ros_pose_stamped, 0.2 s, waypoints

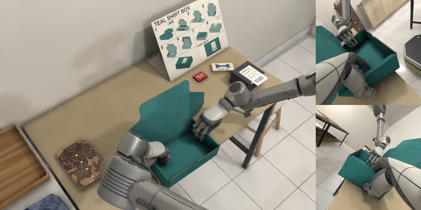R 615 -110 30, 4 43 -90, 8 90 43, 5, tips 17 41 133, 26 62 135, 7 63 135, -11 65 131. L 632 128 24, 0 9 -100, 8 99 9, 57, tips 13 -15 134, 26 -88 136, 7 -88 136, -11 -87 132. Base. Camera 151 529 1148, 49 -41 -77, -64 -77 1
right_pose: {position: {x: 0.6153, y: -0.1102, z: 0.0303}, orientation: {x: 0.042, y: 0.975, z: 0.219, w: 0.009}}
right_gripper: {position: 0.0053}
right_thumb: {thumb_x: 0.0171, thumb_y: 0.0411, thumb_z: 0.1327}
right_index: {index_x: 0.0256, index_y: 0.0625, index_z: 0.1351}
right_middle: {middle_x: 0.0069, middle_y: 0.0628, middle_z: 0.1348}
right_ring: {ring_x: -0.0108, ring_y: 0.0655, ring_z: 0.1311}
left_pose: {position: {x: 0.6322, y: 0.1276, z: 0.0242}, orientation: {x: 0.038, y: 0.998, z: 0.045, w: 0.000}}
left_gripper: {position: 0.0572}
left_thumb: {thumb_x: 0.0127, thumb_y: -0.0147, thumb_z: 0.1342}
left_index: {index_x: 0.0260, index_y: -0.0881, index_z: 0.1362}
left_middle: {middle_x: 0.0072, middle_y: -0.0881, middle_z: 0.1357}
left_ring: {ring_x: -0.0114, ring_y: -0.0870, ring_z: 0.1315}
base: {forward: 0.0000, left: 0.0000, turn_left: 0.000}

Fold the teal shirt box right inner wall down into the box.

right_pose: {position: {x: 0.6147, y: -0.1102, z: 0.0321}, orientation: {x: 0.039, y: 0.971, z: 0.236, w: 0.011}}
right_gripper: {position: 0.0000}
right_thumb: {thumb_x: 0.0146, thumb_y: 0.0551, thumb_z: 0.1282}
right_index: {index_x: 0.0241, index_y: 0.0568, index_z: 0.1341}
right_middle: {middle_x: 0.0059, middle_y: 0.0587, middle_z: 0.1328}
right_ring: {ring_x: -0.0108, ring_y: 0.0638, ring_z: 0.1307}
left_pose: {position: {x: 0.6340, y: 0.1333, z: 0.0663}, orientation: {x: 0.040, y: 0.999, z: 0.030, w: 0.000}}
left_gripper: {position: 0.0551}
left_thumb: {thumb_x: 0.0125, thumb_y: -0.0148, thumb_z: 0.1341}
left_index: {index_x: 0.0260, index_y: -0.0850, index_z: 0.1363}
left_middle: {middle_x: 0.0071, middle_y: -0.0870, middle_z: 0.1357}
left_ring: {ring_x: -0.0113, ring_y: -0.0878, ring_z: 0.1315}
